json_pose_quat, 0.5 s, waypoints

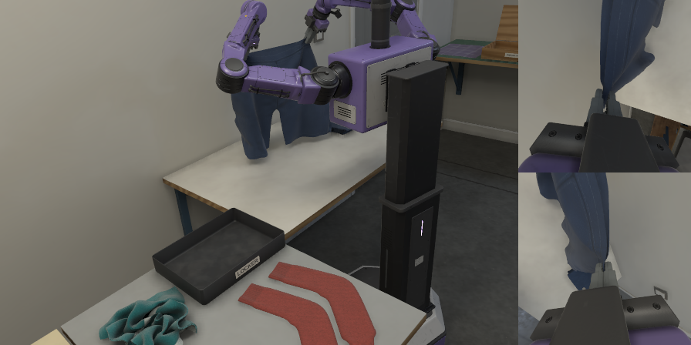R 509 -52 496, 57 8 -82, 82 0 57, 4. L 510 275 494, 57 0 -82, -82 0 -57, 11. Base. Camera -1033 1159 900, 77 -45 -46, -55 -83 -10
{"right": {"position": [0.509, -0.052, 0.496], "rotation": [0.184, 0.665, 0.683, 0.240], "gripper": 0.004}, "left": {"position": [0.510, 0.275, 0.494], "rotation": [0.210, -0.675, 0.675, -0.212], "gripper": 0.011}, "base": [0.000, 0.000, 0.000]}

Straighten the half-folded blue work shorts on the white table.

{"right": {"position": [0.507, -0.053, 0.496], "rotation": [0.185, 0.664, 0.683, 0.242], "gripper": 0.000}, "left": {"position": [0.507, 0.275, 0.496], "rotation": [0.211, -0.674, 0.675, -0.213], "gripper": 0.000}, "base": [-0.039, -0.004, 0.197]}
